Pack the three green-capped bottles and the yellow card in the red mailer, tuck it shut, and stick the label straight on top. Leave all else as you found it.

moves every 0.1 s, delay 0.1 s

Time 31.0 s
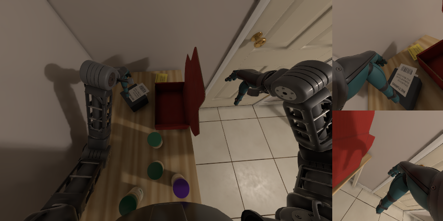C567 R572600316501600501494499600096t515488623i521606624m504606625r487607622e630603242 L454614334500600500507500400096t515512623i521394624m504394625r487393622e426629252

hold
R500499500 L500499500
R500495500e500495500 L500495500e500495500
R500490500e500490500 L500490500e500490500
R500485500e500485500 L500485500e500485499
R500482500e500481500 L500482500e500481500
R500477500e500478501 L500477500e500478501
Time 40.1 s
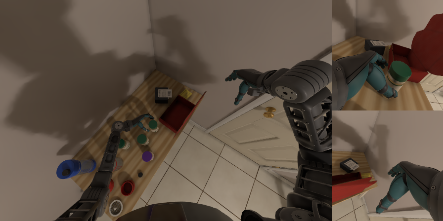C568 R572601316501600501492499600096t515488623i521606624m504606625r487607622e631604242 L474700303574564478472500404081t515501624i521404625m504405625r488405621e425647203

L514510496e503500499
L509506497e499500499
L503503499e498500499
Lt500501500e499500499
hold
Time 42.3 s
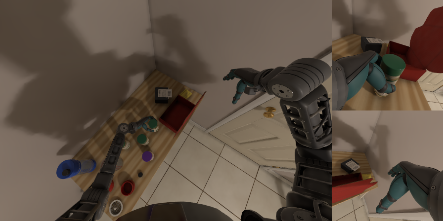C568 R568601318502600500490500599096t515489623i521605624m504605625r488605622e628605247 L478700301572566480473501404055t516488624i521419626m504417625r487420622e425647201

R460500519498493496500t500501500i500499500m500499500 L490477499514499513500
R454504520499494496500t500509502i500494501m500495500r500495500 L486477498519500518500
R451509519499495496500t500503500i500496500m500496500 L482480497523500523500
R450515516499497497500t500508501i500495501m500497500r500495500 L481483496524500527500
R451519514499499497500t500501499i500497500m500496500 L481484496523501530500e500495471
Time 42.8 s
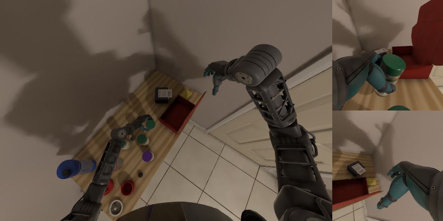C568 R545604327509600498480504598087t515497625i521598626m504599625r488599622e611606266 L470691301545589506469522408054t516488625i521419626m504417625r488420621e419644189

R452523511500501497500t500506501i500496501r500495500 L481484496521502532500t499477496i500512498r500503500e506496473
R455528508501502497500t500502500i500497500m500496500 L481485495518504533500e508497478
R457533505501504498500t500503499i500497499m500495500r500495500 L481485494514506535500
R459536503500505498500m500495500 L481483494510509535500
R461538500500507498500t500502499i500497499m500495500r500495500 L482481494506513535500
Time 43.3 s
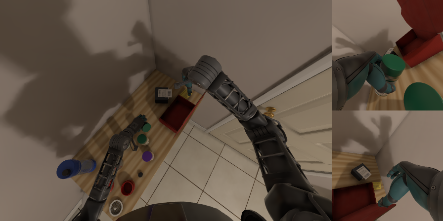C568 R523619331514599497485505599076t515502624i521593625m504593625r488592622e594611274 L458683299491594532446523419054t515488624i521419625m504417625r487420622e421643179

R464540498501508498500t500504500i500495500m500495500 L482480492502517534500
R467543495501509498500t500509501i500495501m500498500r500495500 L484478491498520532500t500478497
R471545493501510499500t500505500i500495500m500496500 L486476490495524528500e458488524
R474547491501512499500t500507500i500496500m500498500r500495500 L487474489493527524500e455483529
R478548488501513499500t500514499i500491500m500495500 L489475489491527519500e458481529
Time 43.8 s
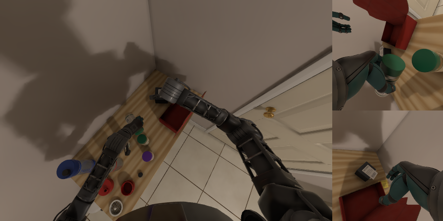C568 R507641328516599496502504600062t515510624i521586625m504587625r488586622e580619272 L449671295458581540418484445054t515488625i521419625m504417625r487420622e404637187

R481549485501514499500t500504500i500495500m500495500r500495500 L490477491491524515500e466482527
R486549484501515499500i500496500m500495500r500496500 L494483494493518510500e476486521
R490550482501516500500t500499500i500497500m500495500r500495500 L496489495495512506500e484491514
R494550480501516500500i500497500m500495500r500496500 L498494497497506502500e492496507
R498549478501517500500t500504500i500495500m500495500r500495500
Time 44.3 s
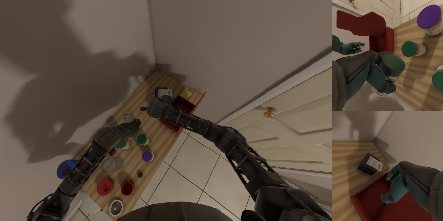C568 R500666320515599494528502596049t515516624i521578625m504580625r488579622e570629264 L446663292456579544410465473054t515488625i521419625m504417625r487420622e392631196

R502548477501517500500m500495500
R504547476501517500500t500505500i500497500m500499500r500496500 L500500500500500500500
R505542478501516500500t501514498i500492499m500496499e493513481
R505535481501514500500t500502500i500498500m500499500r500497500
R505525487501510500500t500507498i500494499m500495499
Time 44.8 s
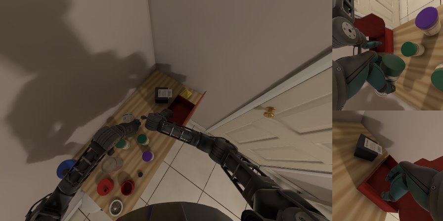C568 R502688309513599491554500584031t516526623i521570625m504574625r488573622e565636254 L445663292457579544410465473054t515488625i521419625m504417625r487420622e392631197

R503517490500506500500t499495501i500501501m500498501
R501508496t500503500i500498500m500499500
R501502499500501500500t499496501i500503500m500500501
hold
R500500500i500502500m500499500
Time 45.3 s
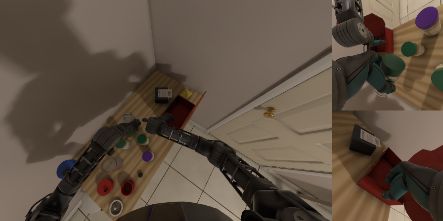C568 R503692306512599491559500581034t515524624i521571625m504573626r488572622e565638251 L446663292457579544410465473054t515488625i521419625m504417625r487420622e392631196

hold
R500502500i500499500 L499500502
R500505500 L496500503
R500510500t500502500m500499500r500498500 L492500506
R499516500t501508499i500497500m500498500 L488500508
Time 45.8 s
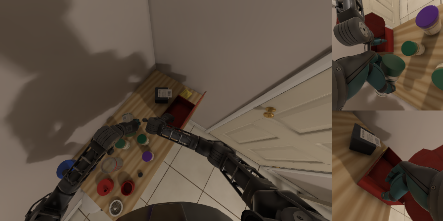C568 R503694306512599491559500581034t515523624i521571625m504572625r488572622e564638251 L444663293457579544410465473054t515488625i521419625m504417625r487420622e391631197

R500520500t500502500i500499500m500499500r500497500 L487499509
R500521500t501508498i500495499m500497499 L489499508
R500518499t499500500i500499500m500499500r500498500 L493500505
R500514499t500506499i500497500m500497500 L497500502
R500508500t499500502i500498501m500496501r500495500
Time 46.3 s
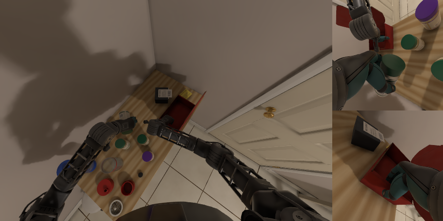C568 R503703306513599491559500581024t515529623i521568625m504569625r488568622e562639249 L439663296457579544410465473054t515488625i521419625m504417625r487420622e389629198

Rt500501501i500497500m500495500
Rt500501501i500496500m500495500r500495500
R500500500t500504500i500495500m500495500r500495500
Rt500504500m500495500r500495500
Rt500504500i500496500m500495500r500495500
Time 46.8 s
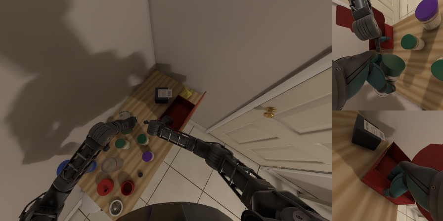C568 R503704306513599491559500581014t515533624i521562625m504561626r488561622e562639249 L439663296457579544410465473054t515488625i521419625m504417625r487420622e389629198

Rt500504500i500495500m500495500r500495500
Rt500504500m500495500r500495500
Rt499500500i500495500m500497500r500495500
Ri500495500m500500499r500500499
Rt500504499i500499500m500498499r500498499
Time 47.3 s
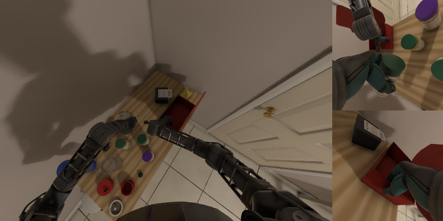C568 R503704306513599491559500581008t515533625i521556626m504557626r488556622e562639249 L439663296457579544410465473054t515488625i521419625m504417625r487420622e389629198

Rt501513496i500497498m500496498
Rt502521493i500492496m500494498r500498499
Rt503524491i499489495m500493497r500497499
R498500498
R495500493500499500500
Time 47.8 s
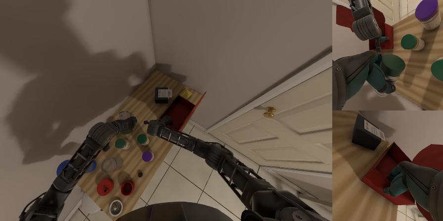C568 R503704306513599491559500581005t515536624i520556625m504556625r487556622e562639249 L439663296457579544410465473054t515488625i521419625m504417625r487420622e389629198

R490500485500498500500r501496499e497501497
R485500476500497500500e496502494
R483500468500494500500t502521492e499504490
R486499462500490500500e506507487
R494499462500484500500e518506488
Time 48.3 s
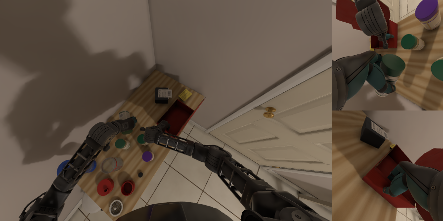C568 R496704293513599492551500586004t516537624i520557625m504555625r488554621e562641245 L439663296457579544410465473054t515488625i521419625m504417625r487420622e389629198

R503500463500479500500e530504491
R512500467500474500500 Lt499479497m501507499
R518500473500471500500t500520492i500487495
R523500481499469500500
R525500488499469500500 Lt499478496
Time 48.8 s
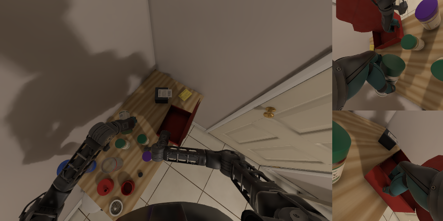C568 R502704278516599499508500600004t517537624i520558626m504555625r488552621e582640243 L439663296457579544410466473054t515488625i521419625m504417625r487420622e389629198

R527500495500469501500e553478510
R527500501500468501500e551473513
R528500507500468500500e549469513
R528499512500469500500t498519492i500486494e545466511
R527500516500469501500e540464511
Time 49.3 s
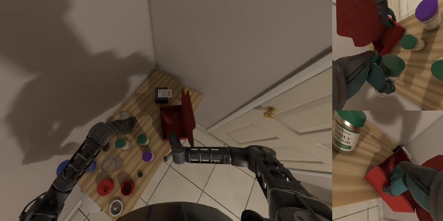C568 R516704279515599507455500589004t517537624i521558626m504555625r488552621e607627248 L439663296457579544410466473054t515488624i521420625m504417625r487420622e389629198

R526500521499469501500
R524500525499469500500
R522500529500469500500 Lt501479497i499511499
R520500531500468501500e511462525
R517500533499468501500t497520492e502457535
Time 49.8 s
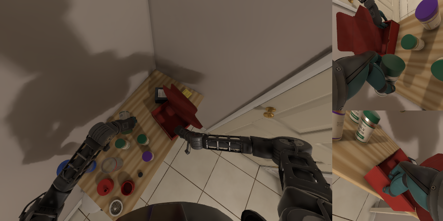C568 R527705292509599513415501553004t517537624i521557625m504555625r488552621e619609256 L439663296457579544410465473055t515488624i521419625m504417625r487420622e389629198

R514500535499470501500e490456542
R509500534500473501500e477454548
R506500532500476501500
R505500529500479500500
R503499527501482500500
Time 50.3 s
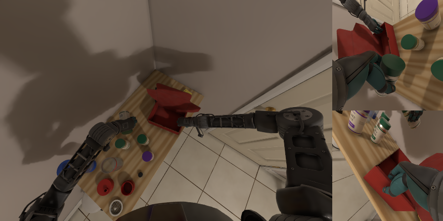C568 R532705308501599516400499510004t516537624i521557625m504555625r488553621e606586279 L439663296457579544410465473055t515488624i521419625m504417625r487420622e389629198

R501500523500484500500e461479525
R500500523500483500500t496519492r500498499e472492514
R500501527499479499500e475502509
R500500532500477499500e473508508
R500500528500480499500e476511506
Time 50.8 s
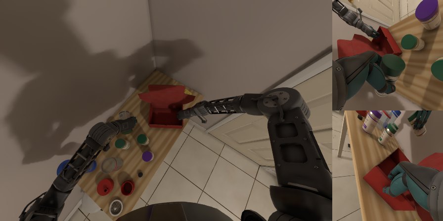C568 R533705322496599515403500477004t516537624i521557625m504555625r488552621e590583287 L439663296457579544410465473055t515488624i521419625m504417625r487420622e389629198

R500500519500486500500e485511502
R500500508499493500500
hold
R500500500500499500500
hold
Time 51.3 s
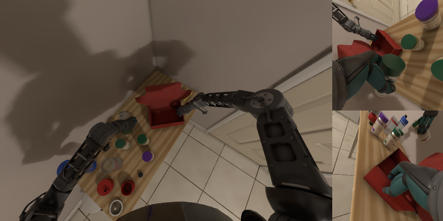C568 R533704327495599514407500464004t516537624i521557625m504555625r488552621e586585288 L439663296457579544410465473055t515488624i521419625m504417625r487420622e389629198

hold
R500500499500498500500
R502500498500495500500
R503500497500491500500e503506498
R503500496500489500500
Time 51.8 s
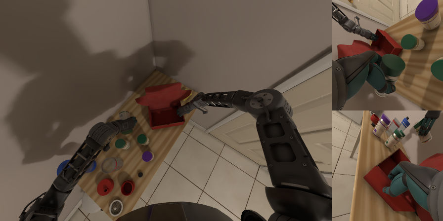C568 R533704326494599514409500458004t516537624i521557625m504554625r488552620e586586288 L439663296457579544410465473055t515488624i521419625m504417625r487420622e389629198

R503500496500491500500e504506497
R502499497500493500500t496515495i499490497m501495498e503504498
R502500498500496500500t499505498i500497499m500498499r500499500
Rt500499500i500501500m500501500r500501500
Rt500497500i500503500m500503500r500503500
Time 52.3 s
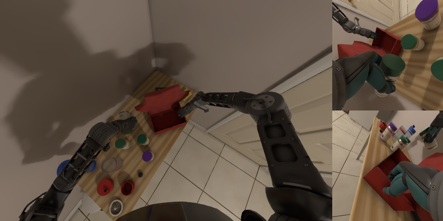C568 R534705325492599513414500449006t516535624i521558625m504555625r488552621e588588287 L439663296457579544410465473055t515488624i521419625m504417625r487420622e389629198

Rt500496500i500505500m500505500r500505500
Rt499488500i500513500m500513500r500514500
Ri500510500m500512500r500511500
Rt499493500m500509500r500510501
Ri500501500r500506501
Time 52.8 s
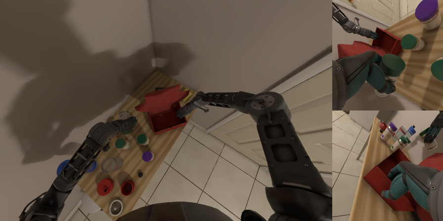C568 R534705325492599513414500449031t515524624i521570625m504569625r488566621e587588287 L439663296457579544410465473055t515488624i521419625m504417625r487420622e389629198

hold
hold
hold
R500495500500502500500 L507503502501500500500
R500488500500505500500 L515507504
R503479502500510501500e523486496 L528513507502500500500
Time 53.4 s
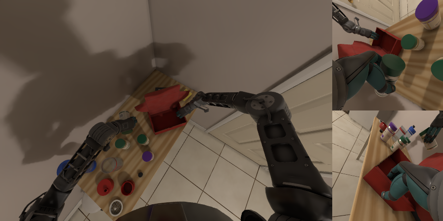C568 R534703325493599513413500450031t515524624i521570625m504570625r488570622e589586287 L441664296457578544410465473055t515488624i521419625m504417625r487420622e391631199

R506474503500515502500t500501500e532484492 L538518510
R510469505501520505500e542483485 L549524513502500500500
R513466508502525508500t500502500r500499500e548485478 L556528516
R518468513504529513500t500501500i500499500m500499500 L559530518501499500500
R521472517506531516500m500500501 L558530518
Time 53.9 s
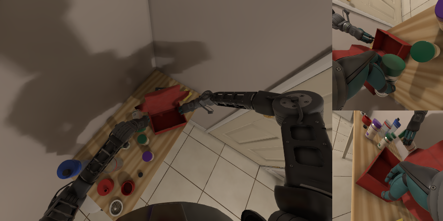C568 R538689327489598518402493481030t515525624i521570625m504570625r488569622e610580278 L463675303456577546410466472055t515488624i521419625m504417625r487420622e411642208

R522476521508531518500t500505499i499497500m500499500 L551528517499500499500
R521478524509530519500t500501500i499500500r500499500 L542524515
R520483525510527519500t500504499i500498499m500498499e529538453 L528516511499500499500
R517487525510524518500t500498500i500499500m500498500e516540460 L518510506
R513491526510521517500i500499500m500499500e505544465 L510506504499500499500
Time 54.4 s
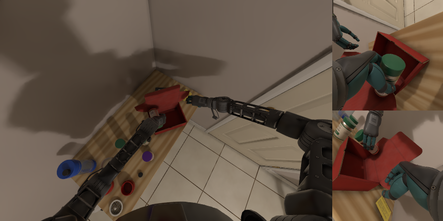C568 R548677340474588541411462527025t515528624i521567625m504568625r488568622e628594257 L485687310456578545410466472055t515488624i521419625m504417625r487420622e426646217

R511494528510520518500e495547470 L505503502
R511497530510520520500e486550474
R508500531510519520500e477549481
R506504531510518519500e470546489 L500500500t500478497i500511499m499507499r501504499
R503506526509514516500
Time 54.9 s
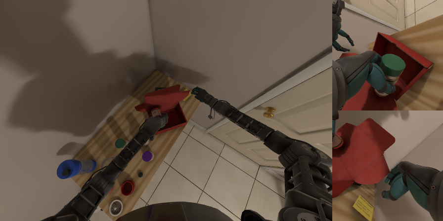C568 R552674355466570563441432544026t515526624i521567625m504568625r488568622e620616246 L487688311457579544410466472055t515488624i521419625m504417625r487420622e428646217

R500507520507509512500
R499505511504504507500
R498502505
hold
hold
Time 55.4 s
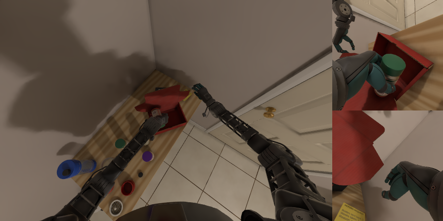C568 R553675362464559572457421543027t515526624i521567625m504568625r488568622e614622247 L487688311457579544410466472054t515488624i521419625m503417625r488420621e428646217

hold
hold
L500504501
L499510502
L499519503
L499526504
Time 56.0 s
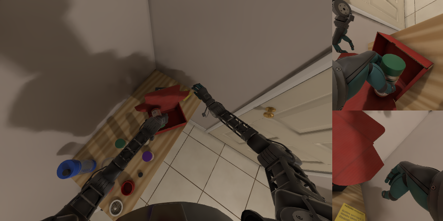C568 R553675362464559572457421543027t515526624i521567625m504568625r488568622e613622247 L486691312457579544410466472054t515488624i521419625m503417625r488420621e428646217

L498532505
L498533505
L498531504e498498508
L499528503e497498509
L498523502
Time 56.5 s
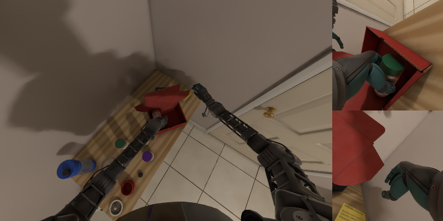C568 R553675362464559572457421543027t515526624i521567625m504568625r488568622e613622247 L486706314457579544410466472054t515488624i521419625m503417625r488420621e428645220

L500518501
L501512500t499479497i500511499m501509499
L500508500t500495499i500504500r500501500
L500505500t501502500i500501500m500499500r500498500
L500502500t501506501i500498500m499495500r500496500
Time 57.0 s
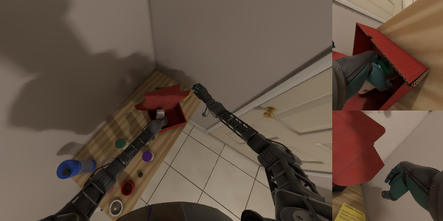C568 R553675362464559572457421543027t515526624i521567625m504568625r488568622e613622247 L485714314457579544410466472033t514474623i521427625m504426624r488423621e429645220

Lt501507501i500496500m499492500r500494500
Lt500507501i500494500m500492500r500493500
Lt500516501i500487501m500490501r499488501
Lt500515500i500486500m500494501r499490500
Lt500513500i500486500m500496501r499495500
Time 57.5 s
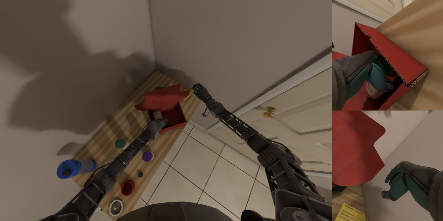C568 R553675362464559572457421543027t515526624i521567625m504568625r488568622e614622247 L485714314457579545410466472057t515489625i521419625m503414625r488410622e429645220

Lt499505499i500488499r500503500
Lt499501500i500489500
hold
Li501491499
Li502492499
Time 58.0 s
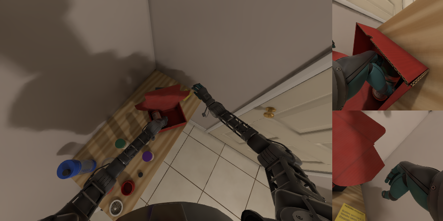C568 R553675362464559572457421543027t515526624i521567625m504568625r488568622e614622247 L485713314457579545410467472067t515494624i519412626m503412626r488411622e429645220

hold
Li503493499
hold
L501501498i503493500
L503499496
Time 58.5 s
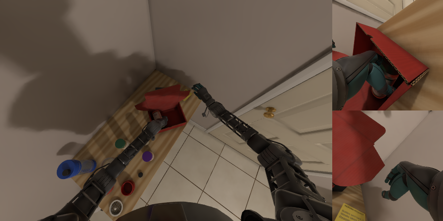C568 R553675362464559572457421543027t515526624i521567625m504568625r488568622e614622247 L485713315457579545410467472068t515494624i520411625m503412626r488411622e429645220

L505493494
L506486492t500499500i502497500
L505476493500499500500i500503500
L504469493500499499500i498506500
L501464493500497494500t500501500
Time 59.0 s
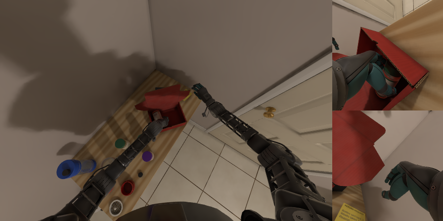C568 R553675362464559572457421543027t515526624i521567625m504568625r488568622e614622247 L488706312457579544410467472070t515494624i523407625m503412626r488411622e428646218

L496462492501494489500t500501500i499503500
L489464492501490483500t500502500i499500500m501498499r500498500
L484468491501487477500
L479471492500485472500t500503500i500498500m500497500r500497500
L476473492498484469500
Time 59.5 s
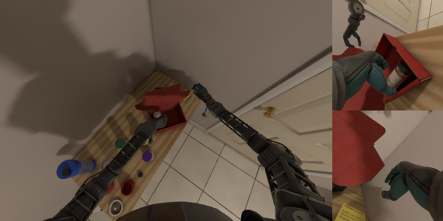C568 R553675362464559572457421543027t515526624i521567625m504568625r488568622e614622247 L484689307474588540410493458071t515496624i520410625m504410625r488410622e419645206

L475475493495485468500t500503500i501497500m500497500r500497500
L474478494492486468500i500498500r500498500
L474481494490487468500t500503500i500497500m500498500r500497500e476489479
L474484495487488468500e477488483
L475487494485490468500t500502500i500498500m500498500r500498500e477487488
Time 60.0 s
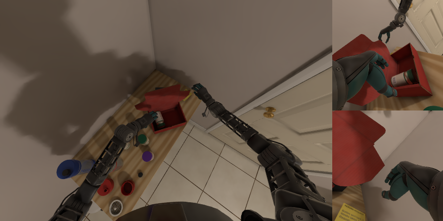C568 R553675362464559572457421543027t515526624i521567625m504568625r488568622e614622247 L473678303517594528431532435078t515500624i521406625m504407625r488406622e406640194

L474491495483493469500e478487494
L474498494480496470500t500501500i500499500m500498500r500499500e484491498
L475504493478500472500i500499500e492495504
L477511492477505475500
L478517490476511479500
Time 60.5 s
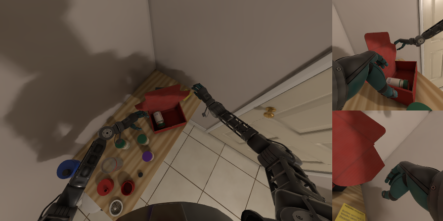C568 R553675362464559572457421543027t515526624i521567625m504568625r488568622e614622247 L462676299561579502456536418082t515502624i521405625m504404625r488404622e399636194

L481525488475516485500
L483530487474520491500
L487532487476521497500
L490530488480520500500
L493526489485517502500
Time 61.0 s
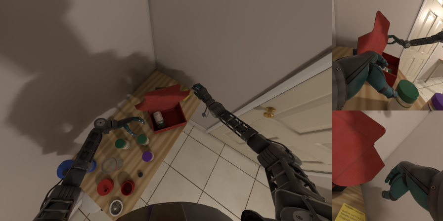C568 R553675362464559572457421543027t515526624i521567625m504568625r488568622e613622247 L454688291568556453437511423082t515502624i521404625m504404625r488404622e400636214

L495519492490513503500
L497511495494508503500
hold
hold
L500500500500500500500
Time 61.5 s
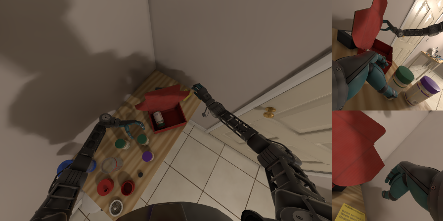C568 R553675362464559572457421543027t515526624i521567625m504568625r488568622e613622247 L452695287558550436426500433082t515502624i521404625m504404625r488404622e403635222

hold
hold
L503503497
L506506493i500501500m500501500
L511510488
L514513484t500498500r500501500
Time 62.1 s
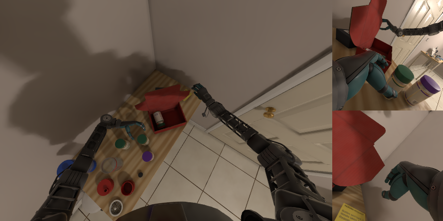C568 R553675362464559572457421543027t515526624i521567625m504568625r488568622e613622247 L454697285558550436426500433082t515502624i521405625m504405625r488404622e403636221

L516516481t500499500
L516516481
L513512485
L509508490
hold
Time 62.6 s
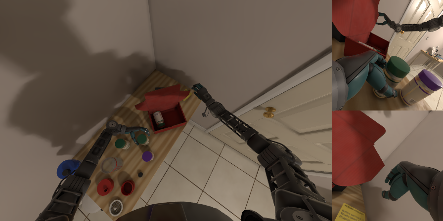C568 R553675362464559572457421543027t515526624i521567625m504568625r488568622e613622247 L461703277558550436426500433080t515501624i521405625m504405625r488405622e406639215

hold
L500500500
Lt500488500i500512500m500512500r500511500
hold
Lt500489500i500512500m500512500r500511500
Lt501500500i500501500m500500499r500506500
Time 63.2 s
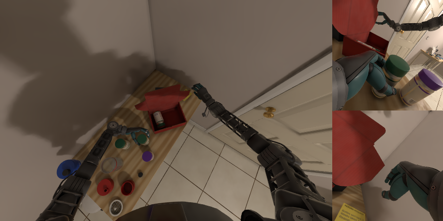C568 R553675362464559572457421543027t515526624i521567625m504568625r488568622e613622247 L461704276558550436426500433060t515491624i521416625m504416625r488415622e406639215

Lt501495500i500502500m500500499
Lt501485499i500506500m500502500
Lt501477497i500512499m500507499r500503500
Lr500504499
Lt501479497i499515498m500509499
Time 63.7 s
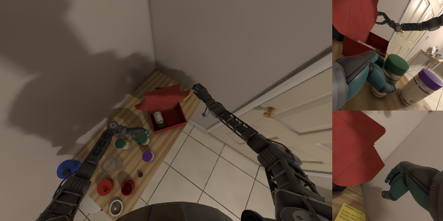C568 R553675362464559572457421543027t515526624i521567625m504568625r488568622e613622247 L461704276558550436426500433055t516487624i521418625m504416625r487419622e406639215

hold
hold
Li500513499
hold
L500499500
L500496500
